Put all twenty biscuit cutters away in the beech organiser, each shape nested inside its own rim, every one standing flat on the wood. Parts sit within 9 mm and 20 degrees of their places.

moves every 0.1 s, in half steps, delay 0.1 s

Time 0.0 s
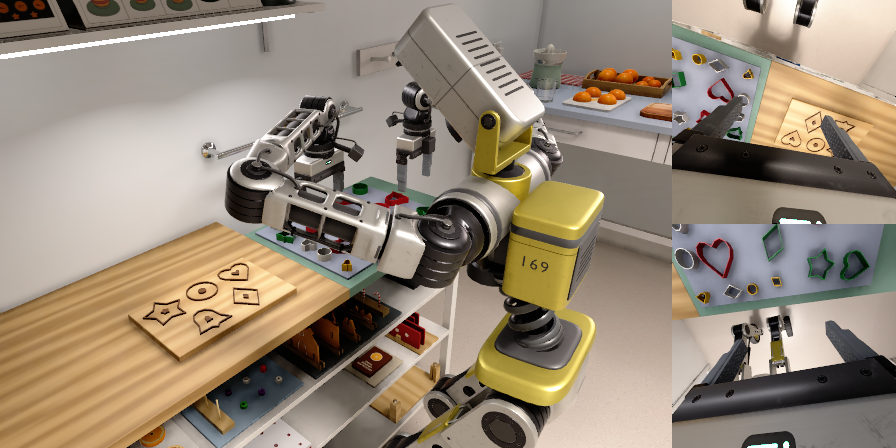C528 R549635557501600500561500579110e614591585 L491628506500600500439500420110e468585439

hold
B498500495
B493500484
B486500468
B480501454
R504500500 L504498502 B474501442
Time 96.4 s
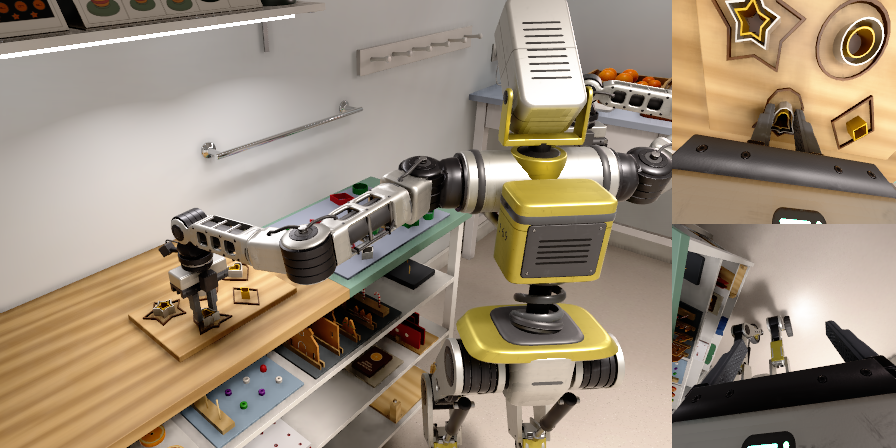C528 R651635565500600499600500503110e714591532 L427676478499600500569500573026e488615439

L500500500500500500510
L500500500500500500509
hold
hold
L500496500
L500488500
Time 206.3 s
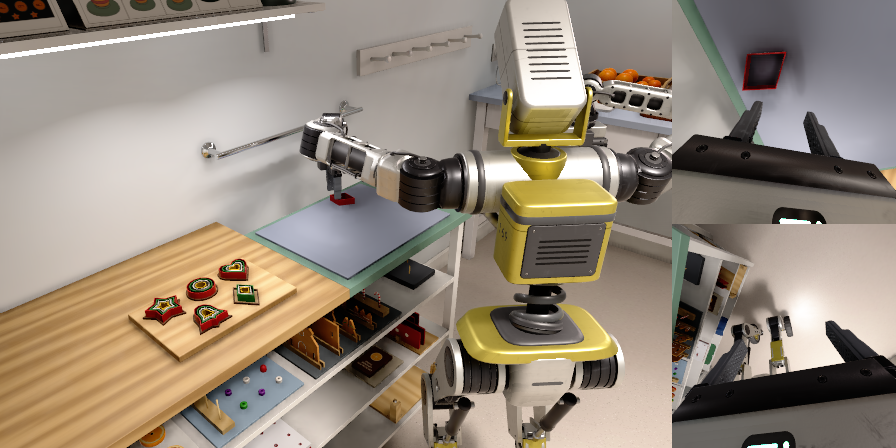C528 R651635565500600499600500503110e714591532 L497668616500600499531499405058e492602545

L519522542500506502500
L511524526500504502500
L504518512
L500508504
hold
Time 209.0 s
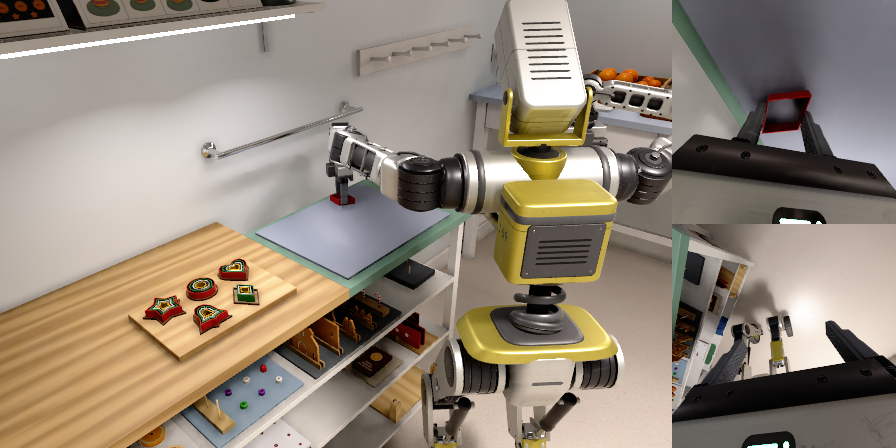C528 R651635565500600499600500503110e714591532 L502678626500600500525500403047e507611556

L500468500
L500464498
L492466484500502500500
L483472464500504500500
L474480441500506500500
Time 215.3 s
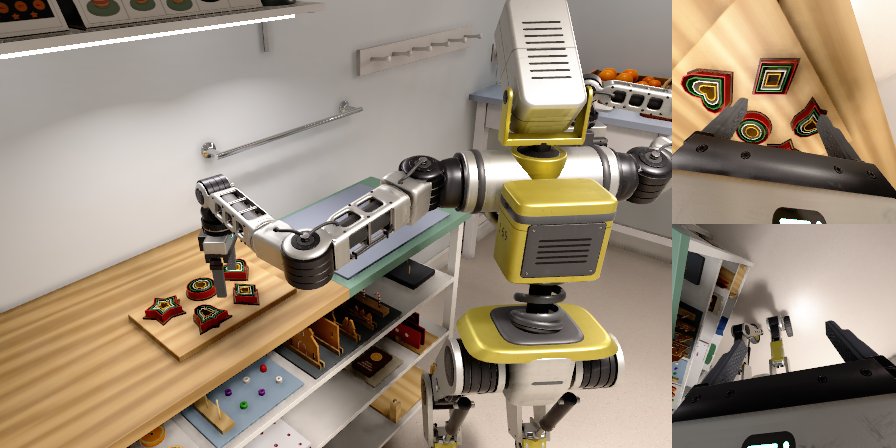C528 R651635565500600499600500503110e714591532 L436663490500600500500500400105e487616440

L437446452500480500500
L439448454498480500500e480456519
Re500500500 L439448454498478500500e479452525
L443452458500478502500
L451460463500480502500
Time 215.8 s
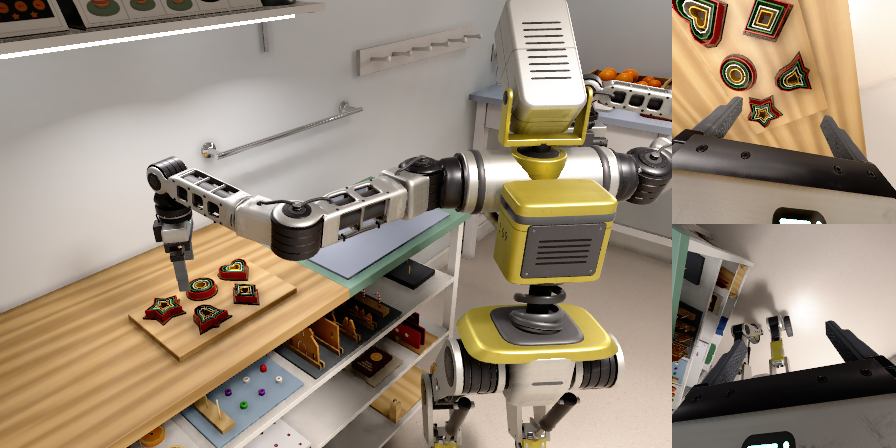C528 R651635565500600499600500503110e714591532 L419648478501600500520500402109e482605445

L461470471498482500500
L471480479498484500500
L482490486498490502500
L492496494500496502500
L498500498
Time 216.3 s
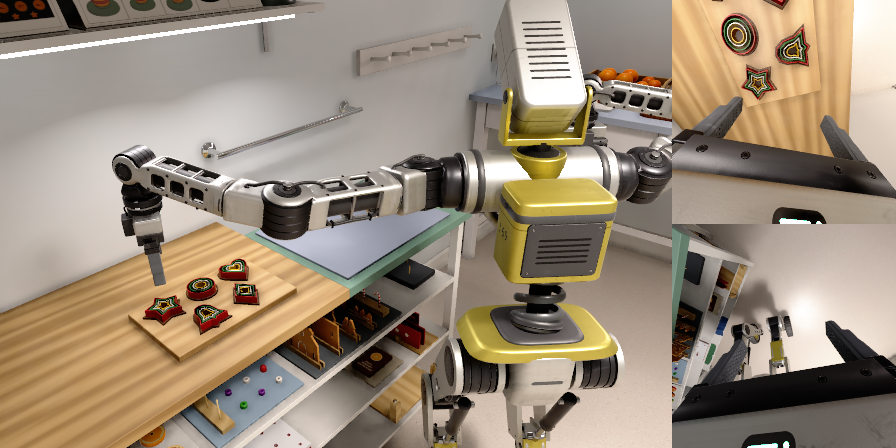C528 R651635565500600499600500503110e714591532 L410641471500600500535500406109e478600451

hold
hold
hold
hold
hold
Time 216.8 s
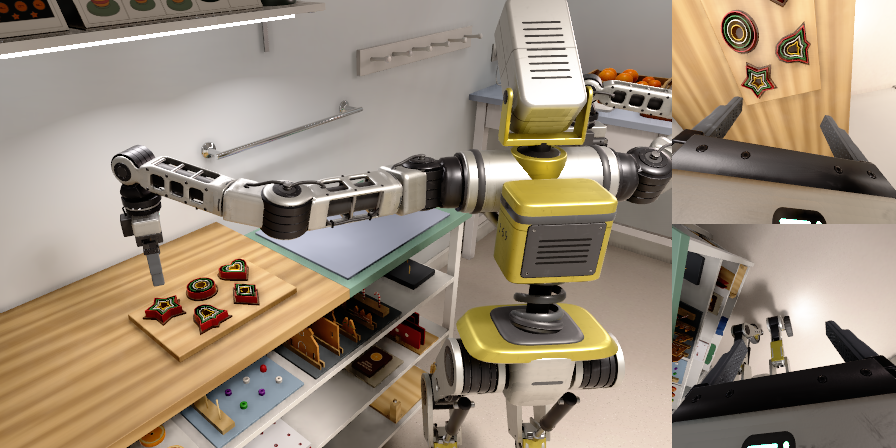C528 R651635565500600499600500503110e714591532 L410641470500600500535500406109e478600451

hold
hold
hold
hold
hold
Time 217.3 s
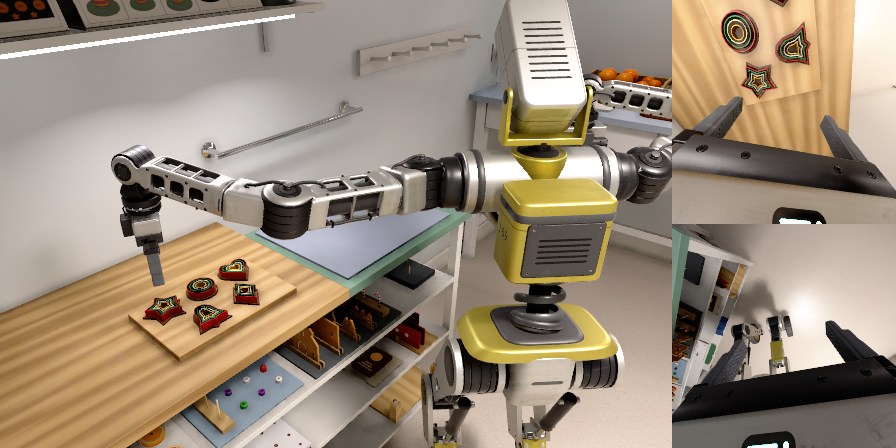C528 R651635565500600499600500503110e714591532 L410641470500600500535500406109e478600451

done
